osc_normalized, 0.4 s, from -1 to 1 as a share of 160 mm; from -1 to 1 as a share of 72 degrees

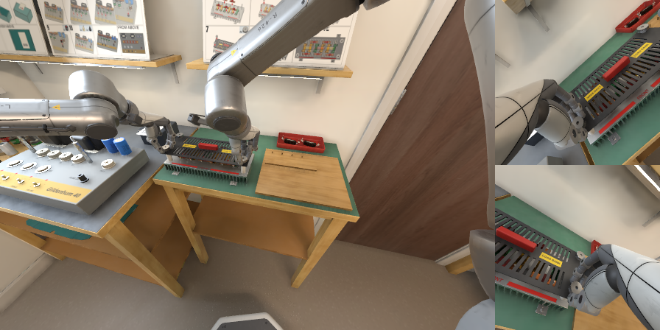R 547 -24 96, 0 1 -100, 88 -47 -1, 17, tips 16 34 133, 26 68 135, 7 68 135, -11 45 61. L 631 237 95, 0 1 -100, -90 43 0, 17, tips 16 -34 134, 26 -67 136, 7 -69 135, -11 -45 61. Base. Head -5 41. Camera 139 -5 420, 75 -6 -65, -8 -100 0

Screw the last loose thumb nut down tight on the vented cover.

[0.002, 0.003, 0.000, 0.001, -0.005, -0.655, 0.95, 0.000, 0.006, -0.002, 0.000, 0.000, 0.000, 0.000, 0.000, 0.000, 0.000, 0.009, -0.006, 0.007, 0.006, -0.001, 0.001, 0.006, -0.486, 0.94, 0.000, 0.000, 0.000, 0.000, 0.000, 0.000, 0.000, 0.000, 0.000, 0.000, -0.010, -0.006, 0.000, 0.000, 0.000, 0.000, 0.000]
